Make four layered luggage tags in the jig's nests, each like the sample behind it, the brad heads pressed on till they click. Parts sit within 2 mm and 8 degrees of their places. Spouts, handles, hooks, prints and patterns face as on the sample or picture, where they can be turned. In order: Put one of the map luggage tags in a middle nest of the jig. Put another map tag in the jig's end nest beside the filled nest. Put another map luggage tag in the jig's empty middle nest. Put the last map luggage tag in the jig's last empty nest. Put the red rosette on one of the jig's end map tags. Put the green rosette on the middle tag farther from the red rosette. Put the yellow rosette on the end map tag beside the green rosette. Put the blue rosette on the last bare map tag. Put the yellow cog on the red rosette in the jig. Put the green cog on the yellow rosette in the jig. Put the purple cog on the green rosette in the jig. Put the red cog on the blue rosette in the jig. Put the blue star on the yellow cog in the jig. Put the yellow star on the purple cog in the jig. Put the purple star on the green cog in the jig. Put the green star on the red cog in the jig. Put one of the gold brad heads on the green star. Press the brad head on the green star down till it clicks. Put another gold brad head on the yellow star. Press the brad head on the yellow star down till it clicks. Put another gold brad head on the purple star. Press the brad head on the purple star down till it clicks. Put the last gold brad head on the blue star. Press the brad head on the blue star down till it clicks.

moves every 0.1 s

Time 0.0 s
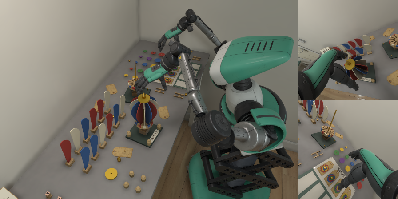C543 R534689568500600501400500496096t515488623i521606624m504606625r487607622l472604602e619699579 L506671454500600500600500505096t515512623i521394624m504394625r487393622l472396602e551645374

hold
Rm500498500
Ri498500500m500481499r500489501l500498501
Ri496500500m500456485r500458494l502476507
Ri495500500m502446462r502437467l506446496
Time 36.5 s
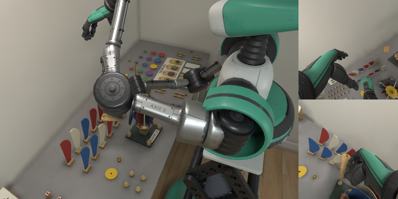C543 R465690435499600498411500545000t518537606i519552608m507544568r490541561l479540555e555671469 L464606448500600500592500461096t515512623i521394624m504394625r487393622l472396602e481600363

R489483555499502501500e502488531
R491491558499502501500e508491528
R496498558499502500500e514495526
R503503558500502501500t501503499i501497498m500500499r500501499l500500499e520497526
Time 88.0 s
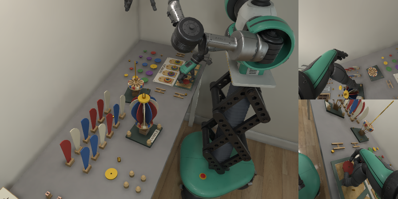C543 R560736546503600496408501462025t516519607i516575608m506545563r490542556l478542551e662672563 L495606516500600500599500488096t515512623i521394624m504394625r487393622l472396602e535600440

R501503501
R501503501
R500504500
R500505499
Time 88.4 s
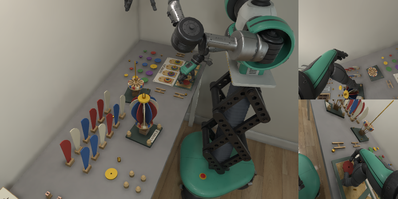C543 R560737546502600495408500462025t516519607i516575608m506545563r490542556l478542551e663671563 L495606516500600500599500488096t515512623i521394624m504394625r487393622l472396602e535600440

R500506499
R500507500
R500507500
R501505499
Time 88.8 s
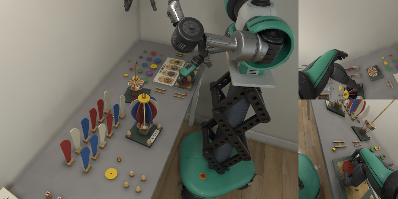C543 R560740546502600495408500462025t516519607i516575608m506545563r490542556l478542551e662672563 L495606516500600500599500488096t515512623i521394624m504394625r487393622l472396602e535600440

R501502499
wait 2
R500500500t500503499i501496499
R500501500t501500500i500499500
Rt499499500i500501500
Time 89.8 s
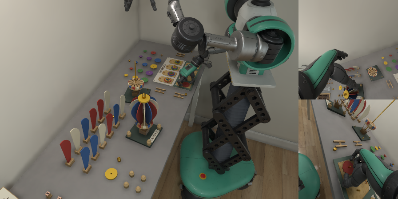C543 R561741545502600495408500462031t515516608i516579609m506544566r490541558l478542553e662672563 L495606516500600500599500488096t515512623i521394624m504394625r487393622l472396602e535600440

Rm500500506l501497506
Rm500500505r500500502l501498503
Rr500500502l500499502
Rr500500502
R500499500t501499500
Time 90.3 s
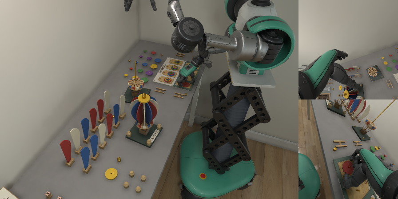C543 R561741545502600495408500462032t515515608i515579609m506544572r490540563l478539557e662672563 L495606516500600500599500488096t515512623i521394624m504394625r487393622l472396602e535600440

R500496500r500500501
R500493500r500500501
R500489500m500500501r500500502l501500501
R497485501t500500501i500500501
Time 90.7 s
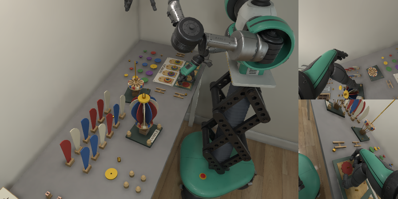C543 R561739545502600495408500462033t516514608i515579609m506544572r490540564l478539558e663671563 L495606516500600500599500488096t515512623i521394624m504394625r487393622l472396602e535600440

R488480502t499500501m500500501
R475479504l500500501
R461483506m500500501e466521501
R450490508501500500500
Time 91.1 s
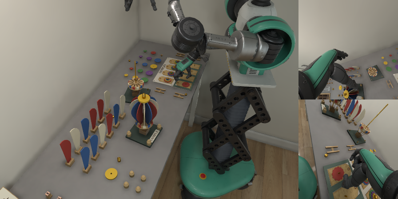C543 R552731547502600495408500462033t515514609i515579610m506544574r490540566l479539559e655676564 L495606516500600500599500488096t515512623i521394624m504394625r487393622l472396602e535600440

R445495508
R444497509502500500500
R444499509
R444499509501500501500
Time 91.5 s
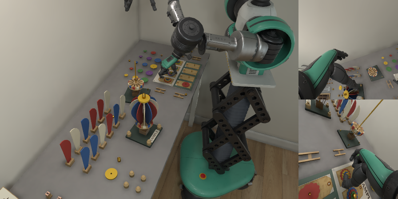C543 R529729552503600497407501462033t515514609i515579610m506544574r490540566l478539560e633684567 L495606516500600500599500488096t515512623i521394624m504394625r487393622l472396602e535600440

R445500508501500501500
R446500508e447498507
R447503509502500501500e448494509
R451507509e454492506
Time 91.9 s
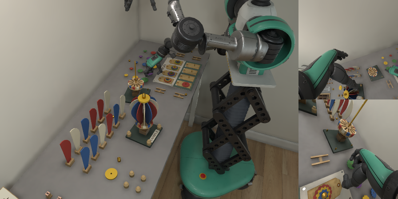C543 R507730555503600498408502462033t515514609i515579610m506544574r490540566l478539560e611683570 L495606516500600500599500488096t515512623i521394624m504394625r487393622l472396602e535600440

R465512506501501501500
R479514503501501501500
R492512501
R498508500
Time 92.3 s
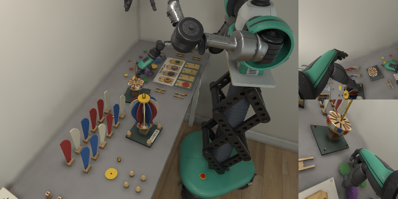C543 R496734558502600500407502463033t515514609i515579610m506544574r490540566l478539560e600681570 L494606516500600500599500488096t515512623i521394624m504394625r487393622l472396602e535600440

R501504500
R501502500
hold
hold
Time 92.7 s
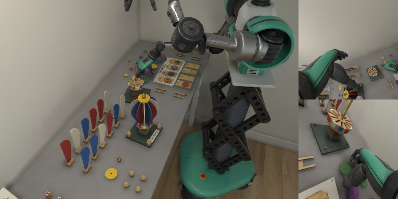C543 R496736558502600500407501463033t515514609i515579610m506544574r490540566l478539560e601682569 L495606516500600500599500488096t515512623i521394624m504394625r487393622l472396602e535600440

R500500500
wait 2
R501503500
R501507500500499500500
R501510500
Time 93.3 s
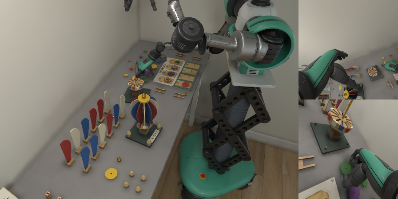C543 R497737558502600500407501462033t515514609i515579610m506544574r490540566l478539560e601682569 L495606516500600500599500488096t515512623i521394624m504394625r487393622l472396602e535600440

R500510500
R500508499
R500506499t501503498i501498498
R500503500t501505497i501496497
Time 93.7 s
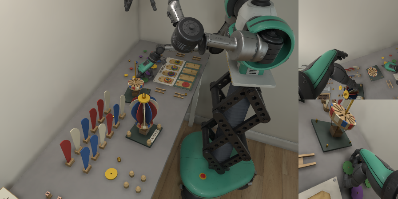C543 R497741557502600500408501462032t515515609i516579609m506544574r490540566l478539560e600682569 L495606516500600500599500488096t515512623i521394624m504394625r487393622l472396602e535600440

R500503500i501496498
Rt500504499i500496500
Rt500504500i500495500
Rt500501500i500499500
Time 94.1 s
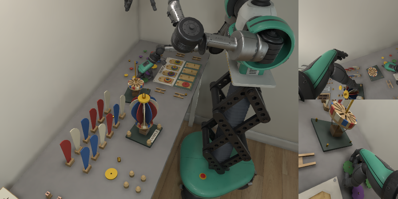C543 R496741557502600500408501462025t516519607i516574608m506544574r490540566l478539560e600682569 L495606516500600500599500488096t515512623i521394624m504394625r487393622l472396602e535600440

Rt501503499i501497498m500500498r500500499l501500498
Rt501504499m500500497r500500497
Ri500496499m500500497l501500497
Rt500505499m500500497r500500497
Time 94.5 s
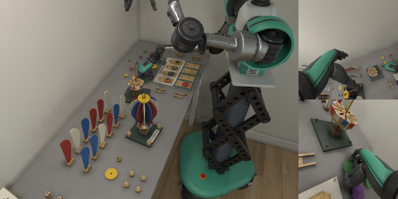C543 R496741558502600500408501462025t516519606i517575607m506544571r490540563l479539557e600682569 L495606516500600500599500488096t515512623i521394624m504394625r487393622l472396602e535600440

R501499500i501495499m500500497r500500497l500500498
R501498500t500506499i501494499m500500497l500500498
R500496500i501493499m500500497r500500497l500501498
R500493500
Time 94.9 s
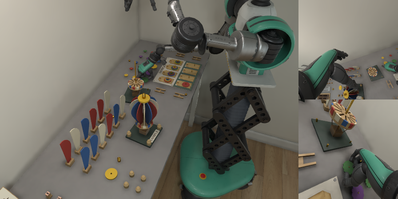C543 R497741557502600500408501462025t516519607i517575608m506544568r490540560l479539555e600682569 L495606516500600500599500488096t515512623i521394624m504394625r487393622l472396602e535600440

R502488501i501493498m500500497r500501497l501501498
R506482502
R517478505t501507498m500500497r500501498l500501498
R531478510
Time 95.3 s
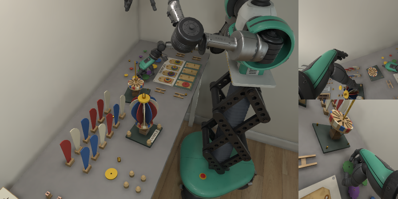C543 R499734558501600500407501462025t516519607i517574608m506544564r490541558l479541552e604682571 L495606516500600500599500488096t515512623i521394624m504394625r487393622l472396602e535600440

R544482513499500499500
R550487515t500507498m500501499r500501499l500501499
R552493515499499499500e550497511
R552497515499499499500
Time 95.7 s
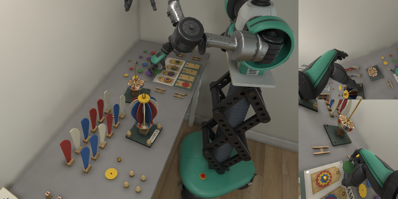C543 R518728564501600499408501462025t517519607i517575608m506545563r490542556l478542551e623682576 L495606516500600500599500488096t515512623i521394624m504394625r487393622l472396602e535600440

R552499516
R553499516499500499500
R553500516499500499500
R553500516499500499500e549480502
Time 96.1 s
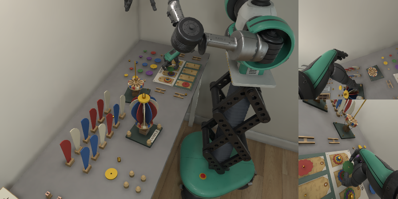C543 R540728569502600498408501462026t517519607i517575608m506545563r490542556l478542551e644676579 L495606516500600500599500488096t515512623i521394624m504394625r487393622l472396602e535600440

R552500516499500499500e548478499
R552501515499500499500e546474498
R551503515499500499500e543471497
R549506515e539470495
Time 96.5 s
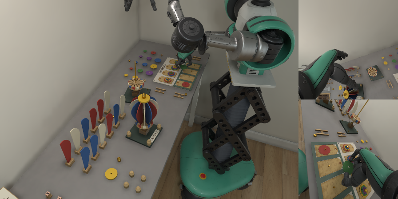C543 R561728575502600496408501461026t517519607i517575608m506545563r490542556l478542551e663666578 L495606516500600500599500488096t515512623i521394624m504394625r487393622l472396602e535600440

R541510513e529476495
R529514509e517485496
R516514505e507494497
R506511502500500499500
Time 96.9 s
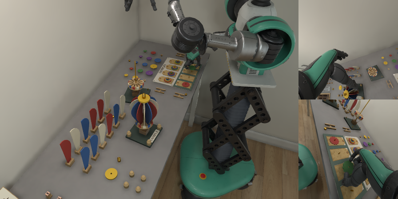C543 R574733579503600496408501461026t517519607i517575608m506545563r490542556l478542551e672659576 L495606516500600500599500488096t515512623i521394624m504394625r487393622l472396602e535600440

R501507500
R500504500
hold
hold
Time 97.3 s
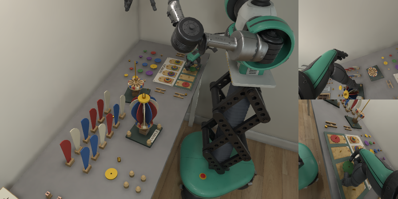C543 R574735579503600496408501461026t517519607i517575608m506545563r490542556l478542551e671659576 L495606516500600500599500488096t515512623i521394624m504394625r487393622l472396602e535600440

hold
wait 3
R499501500497499500500
R499502500495499500500
R499503500496499500500
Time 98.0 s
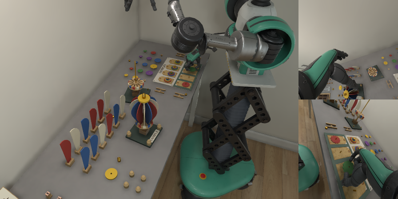C543 R574735578503600493408500460026t517519607i517575608m506545563r490542556l478542551e670660577 L495606516500600500599500488096t515512623i521394624m504394625r487393622l472396602e535600440

R500503500
R500504500499500500500
R500505500
R500507500
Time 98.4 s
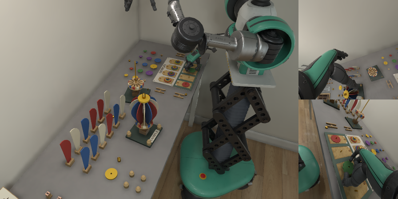C543 R574737578503599491408499460026t517519607i517575608m506545563r490542556l478542551e670660578 L495606516500600500599500488096t515512623i521394624m504394625r487393622l472396602e535600440

R500508500
R500508500
R500505500
R500502500
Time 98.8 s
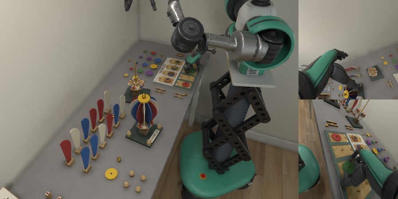C543 R574740579503599490408499460026t517519607i517575608m506545563r490542556l478542551e669661578 L495606516500600500599500488096t515512623i521394624m504394625r487393622l472396602e535600440

hold
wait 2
Rt499506499i501493497r499501499
Rt499505499i501495498r500501500
R500500500t500502500i500498500
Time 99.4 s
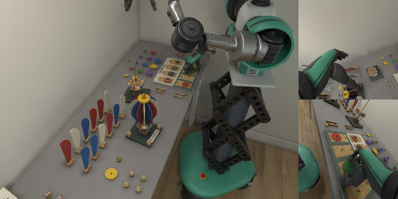C543 R574740579503599491408499460026t516519607i517574608m506545563r490543556l478542551e669661578 L495606516500600500599500488096t515512623i521394624m504394625r487393622l472396602e535600440

R500501500t501500500i500501501r500499500
Rt500499500i500502500r500499500
Rt499498501i500503500
Rt499497502i499503500
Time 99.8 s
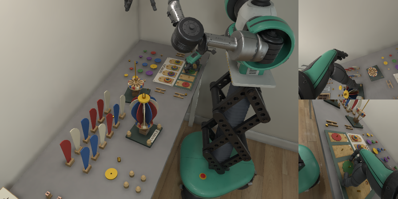C543 R574740579503599490408499460027t516518607i517576608m506545563r490542556l478542551e669661578 L495606516500600500599500488096t515512623i521394624m504394625r487393622l472396602e535600440

Rt500495503i499503501
Rt500495503
Rt500495502i500501500
Rt500495502
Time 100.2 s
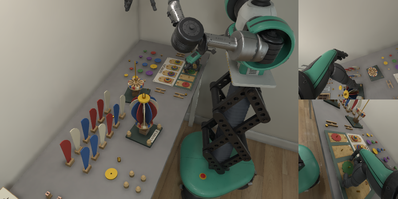C543 R574740579503600491408499460032t516515609i516579609m506545563r490542556l478542551e669661578 L495606516500600500599500488096t515512623i521394624m504394625r487393622l472396602e535600440

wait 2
Rt500497502
hold
R501502500
R501499500
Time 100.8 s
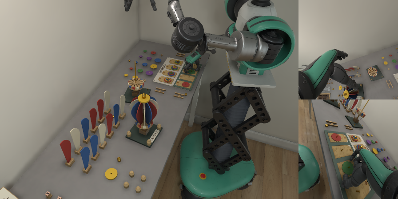C543 R573740579504600491408500460033t516514609i516579609m506545563r490542556l478542551e669661578 L495606516500600500599500488096t515512623i521394624m504394625r487393622l472396602e535600440

R500494500
R499490500
R498486500t500501499i500501501m500499503r500499502l500499502
R491482502t500502498m500499506r500499503l500499503
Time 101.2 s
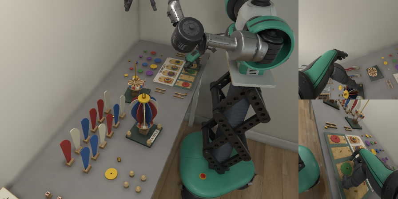C543 R573736579503599491408499460035t516512610i516579609m506545563r490541557l478542551e669660578 L495606516500600500599500488096t515512623i521394624m504394625r487393622l472396602e535600440

R480479504501500500500m500500506r500499507l501498506
R465482507m500500506l500499504
R454488510502500500500m500500505l500500503
R447494512502500500500m500499504r500500502l500500502
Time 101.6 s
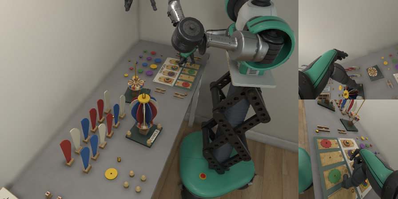C543 R561730581503600492408500460033t516514609i516580609m506544572r490540563l478540557e661664584 L495606516500600500599500488096t515512623i521394624m504394625r487393622l472396602e535600440

R445497513502500501500r500500502e452521515
R445498513502500501500r500500502e451519511
R446499512503501501500m500500501l500500501
R446499512503501501500
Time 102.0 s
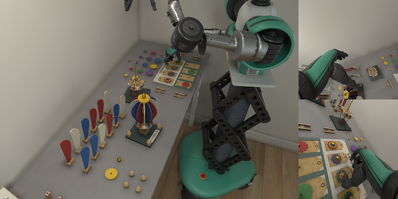C543 R539729587503600495408501461033t516514609i516580609m506543574r490540565l478540558e641672590 L495606516500600500599500488096t515512623i521394624m504394625r487393622l472396602e535600440

R446500512l501499501
R447502512502500501500
R451506511503500501500
R463510508
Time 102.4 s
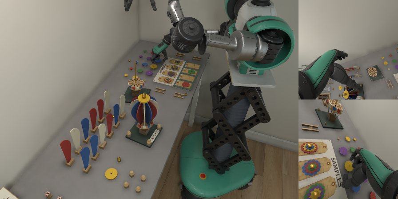C543 R518730593503600498408502461033t516514609i516580609m506543574r490540566l479539559e620674592 L495606516500600500599500488096t515512623i521394624m504394625r487393622l472396602e535600440

R477513505502501502500
R490512501
R497509500501500501500
R500505500
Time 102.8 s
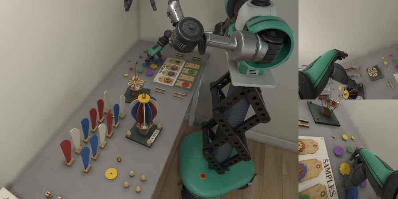C543 R511734594502600500408502462033t516514609i516580609m506543574r490540566l479539559e613675591 L495606516500600500599500488096t515512623i521394624m504394625r487393622l472396602e535600440

hold
hold
R500500500
hold
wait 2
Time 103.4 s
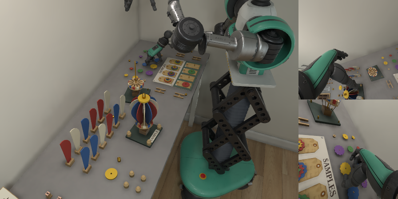C543 R511735595502600500408502462033t516514609i516580609m506543574r490540566l479539559e613675591 L495606516500600500599500488096t515512623i521394624m504394625r487393622l472396602e535600440

R501503500
R501507500
R501510500
R500510500
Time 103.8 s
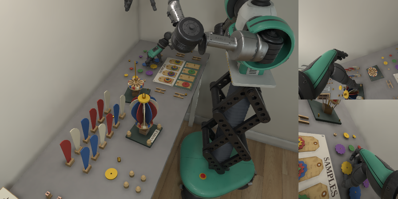C543 R511737595502600500408502462033t516514609i516580609m506543574r490540566l479539559e613675590 L495606516500600500599500488096t515512623i521394624m504394625r487393622l472396602e535600440

R500509500
R500507500t500503498i500497498
R501504500t500505498i500495498
R501502500t500505498i500495499
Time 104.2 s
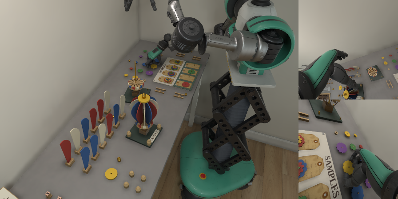C543 R511740595502600500408501462029t516516607i516577608m506543574r490540566l479539559e612676589 L495606516500600500599500488096t515512623i521394624m504394625r487393622l472396602e535600440

Ri501495500
R500500500t501505500i501495500
Rt500501499i500498499
Rt500504499i500497498m500500498r500500498l500500498
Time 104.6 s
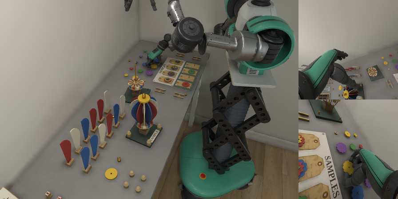C543 R512741595502600500408501462025t516519607i516574608m506543574r490540566l479539559e612676589 L495606516500600500599500488096t515512623i521394624m504394625r487393622l472396602e535600440

Rm500500497r500500497
Rt500505499i500496499m500500497l500500497
Ri501495499m500500497r500500497
Rt501506499i501494499m500500497r500500497l501501498
R500498500i501493499m500500497r500500497l501501498
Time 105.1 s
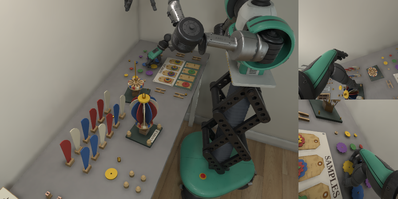C543 R512741595502600500408501462025t516519606i517575607m506543570r490540561l479539556e612676589 L495606516500600500599500488096t515512623i521394624m504394625r487393622l472396602e535600440

R500496500
R500493500i501493498m500500497r500500497l500500498
R502488500
R505480500499500500500t500507498m500500497r499501498l500500498
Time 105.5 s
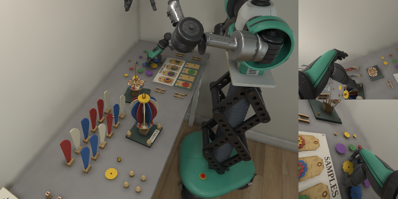C543 R512738595502600500408502462025t517519607i517574608m506543566r491540558l479540553e613675590 L495606516500600500599500488096t515512623i521394624m504394625r487393622l472396602e535600440

R515474500
R530471501m500501498r500501499l500501499e533496508
R544475502499500499500
R552482502m500501499r500501499l500501499
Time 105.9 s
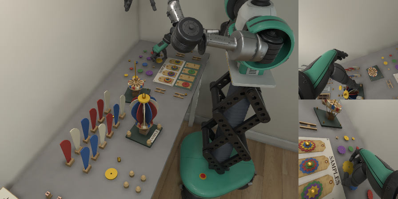C543 R522727595502600499408501462025t517519607i517574608m506544564r490541557l479541552e625674593 L494606516500600500599500488096t515512623i521394624m504394625r487393622l472396602e535600440

R555489502498500499500
R556494502
R557497503r499501499e552486491
R557500502499500499500
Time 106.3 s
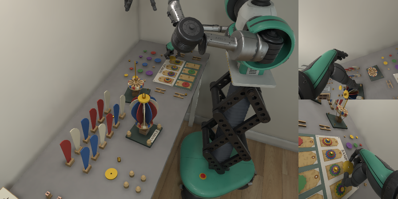C543 R542724595502600498408501462026t517519607i517574608m506545563r490542556l478541551e647668592 L495606516500600500599500488096t515512623i521394624m504394625r487393622l472396602e535600440

R557502502
R557503503499500499500
R556507503
R554512502499500499500
